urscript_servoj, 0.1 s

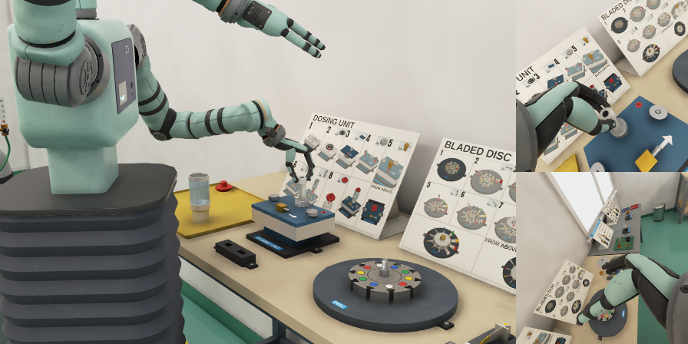R joints -10 147 37 137 -122 49 -5, 405 -145 546, 61 66 -43, 57 -75 -33, 81, tips 13 -10 103, 18 89 104, 3 90 105. L joints 7 43 -17 115 43 -82 87, 443 291 165, 14 -25 -96, -91 -42 -2, 19, tips 12 -23 104, 20 -54 106, 5 -55 106. Torso joints 435. Base. Camera 325 -1212 610, 0 96 -27, 100 -1 -2
servoj([-0.1805, 2.5618, 0.6433, 2.3909, -2.1258, 0.8579, -0.0823]) # right
rq_move(0) # right
set_thumb([0.013, -0.010, 0.103]) # right
set_index([0.018, 0.089, 0.104]) # right
set_middle([0.003, 0.090, 0.105]) # right
servoj([0.1228, 0.7488, -0.3028, 2.0057, 0.7512, -1.4329, 1.5232]) # left
rq_move(194) # left
set_thumb([0.012, -0.023, 0.104]) # left
set_index([0.020, -0.054, 0.106]) # left
set_middle([0.005, -0.055, 0.106]) # left
set_torso([0.435])
set_base([0.000, 0.000, 0.0000])

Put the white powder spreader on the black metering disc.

servoj([0.1183, 0.7429, -0.3085, 1.9952, 0.7355, -1.4165, 1.5171]) # left
rq_move(241) # left
set_thumb([0.013, -0.035, 0.101]) # left
set_index([0.019, -0.049, 0.104]) # left
set_middle([0.005, -0.048, 0.103]) # left
set_base([0.000, 0.000, 0.0002])
